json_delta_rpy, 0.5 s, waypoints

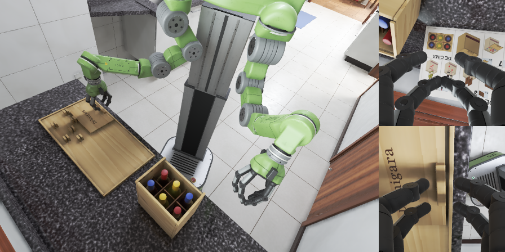R 307 -465 71, 0 0 -100, -93 36 0, 30, tips 18 -23 147, 18 23 147, -18 23 147, -18 -23 146. L 600 280 305, 52 -17 -84, 5 99 -16, 33, tips 18 23 147, 18 -26 147, -18 -5 147, -18 4 146. Base. Camera 890 113 874, -63 -11 -77, -34 93 15

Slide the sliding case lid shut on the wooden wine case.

{"right": {"position": {"x": 0.2, "y": 0.1, "z": -0.4}, "rotation": {"roll": -0.1, "pitch": 0.1, "yaw": 0.1}, "thumb": {"thumb_x": 0.0, "thumb_y": 0.2, "thumb_z": 0.0}, "index": {"index_x": 0.0, "index_y": -0.1, "index_z": 0.0}, "middle": {"middle_x": 0.0, "middle_y": 0.7, "middle_z": -0.1}, "ring": {"ring_x": 0.0, "ring_y": 0.1, "ring_z": 0.1}}, "left": {"position": {"x": -38.7, "y": 57.0, "z": -48.8}, "rotation": {"roll": -3.9, "pitch": 7.0, "yaw": -11.2}, "thumb": {"thumb_x": 0.0, "thumb_y": 0.8, "thumb_z": 0.2}, "index": {"index_x": 0.0, "index_y": 0.1, "index_z": 0.1}, "middle": {"middle_x": 0.0, "middle_y": 34.3, "middle_z": -23.4}, "ring": {"ring_x": 0.0, "ring_y": -33.7, "ring_z": -23.7}}}
